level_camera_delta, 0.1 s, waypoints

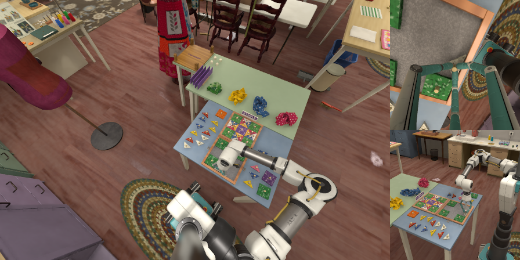R 164 1003 206, 0 100 0, -67 0 -74, 9, tips 0 -12 199, 8 5 199, -9 5 199. Base. Camera 1034, -1 89 45, 100 1 0

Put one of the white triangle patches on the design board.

R498503500500500500491t500504499i496497499m506497498 B500499500
